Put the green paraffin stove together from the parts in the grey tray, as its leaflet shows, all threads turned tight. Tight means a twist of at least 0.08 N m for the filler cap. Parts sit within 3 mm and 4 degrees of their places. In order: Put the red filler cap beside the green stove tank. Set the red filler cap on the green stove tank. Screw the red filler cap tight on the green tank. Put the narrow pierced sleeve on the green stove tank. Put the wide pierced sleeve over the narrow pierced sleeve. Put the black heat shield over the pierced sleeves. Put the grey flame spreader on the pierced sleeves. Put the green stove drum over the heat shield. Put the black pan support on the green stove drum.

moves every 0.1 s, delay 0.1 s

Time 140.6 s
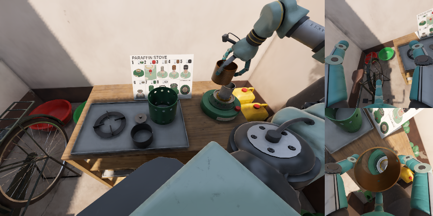C549 R579583387482594529586500552091t500444647i546527646m457525646e620542308 L368530271477535591596495526142t500582647i571459647m429459647e372549160 E462549

R543521524501513499500
R535523520501511500500e498507505
R525524513501509499500e498508506
R515522508501507500500
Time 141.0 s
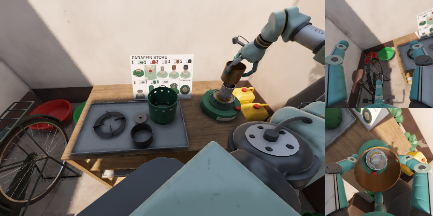C549 R594591396487594531593500538091t500444647i546527646m457525646e619544310 L368530271477535591596495526142t500582647i571459647m429459647e372549160 E462549

R507514503
R502505500500502500500
R500499498i479486497m521486496
hold
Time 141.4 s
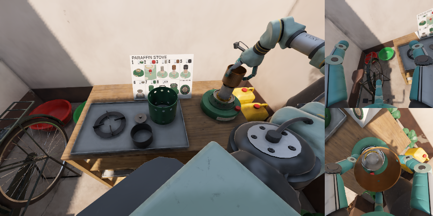C549 R597597398489594532594500533091t500444647i546527646m457525646e619544310 L368530271477535591596495526142t500582647i571459647m429459647e371549160 E462549

hold
hold
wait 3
R499498498
hold
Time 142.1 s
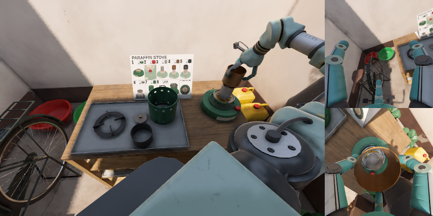C549 R597597398489594532594500533091t500444647i546527647m457525646e619544310 L368530271477535591596495526142t500582647i571459647m429459647e371549160 E462549

hold
hold
R501507498
R501517498
